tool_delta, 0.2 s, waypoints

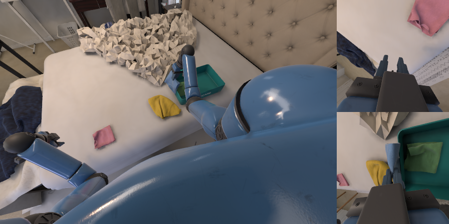R 43 620 625, -31 95 3, 87 27 41, 9. L -612 628 151, -29 93 23, 67 37 -64, 28. Base. Camera 809, 0 88 47, 100 0 0

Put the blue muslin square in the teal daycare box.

R498521503504497500496 L500500500 B500500500
